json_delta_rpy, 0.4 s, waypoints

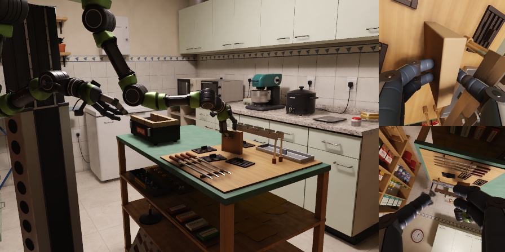R 439 -83 289, 53 59 -60, -84 41 -34, 34, tips 0 -26 146, 12 25 147, -12 25 147. L 624 508 107, 23 29 -93, 26 90 34, 27, tips 0 24 145, 12 -20 147, -12 -20 146. Base. Camera 1105 -836 440, -46 86 -20, 88 47 -2

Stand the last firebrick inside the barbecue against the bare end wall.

{"right": {"position": {"x": 0.3, "y": -0.2, "z": -0.2}, "rotation": {"roll": -0.2, "pitch": 0.5, "yaw": 0.0}, "thumb": {"thumb_x": 0.0, "thumb_y": -0.1, "thumb_z": 0.0}, "index": {"index_x": 0.0, "index_y": 0.1, "index_z": -0.1}, "middle": {"middle_x": 0.0, "middle_y": -0.1, "middle_z": 0.3}}, "left": {"position": {"x": 0.3, "y": 0.3, "z": -0.4}, "rotation": {"roll": 0.1, "pitch": 0.0, "yaw": 0.0}, "grip": 0.05, "thumb": {"thumb_x": 0.0, "thumb_y": -27.6, "thumb_z": -13.3}, "index": {"index_x": 0.0, "index_y": 20.2, "index_z": -8.4}, "middle": {"middle_x": 0.0, "middle_y": 19.2, "middle_z": -8.2}}, "base": {"forward": -0.2, "left": 0.1, "turn_left": 0.0}}
